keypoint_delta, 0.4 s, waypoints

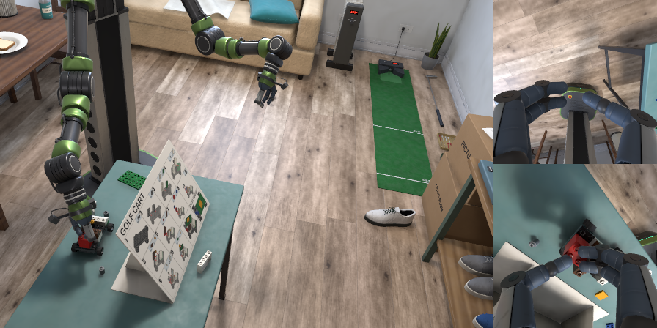R -386 1061 859, 0 100 0, -64 0 77, 8, tips 0 -12 129, 12 13 131, -12 13 131. L 166 935 1486, 0 100 0, -52 0 -85, 20, tips 0 19 129, 12 -18 131, -12 -18 131. Base. Camera 1142, 7 64 76, 99 -10 0

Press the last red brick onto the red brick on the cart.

R500480500503499495498500501t500497502i500499500m500500500 L500500501497499495502499503t500500500i500500500m500500500 B500500500
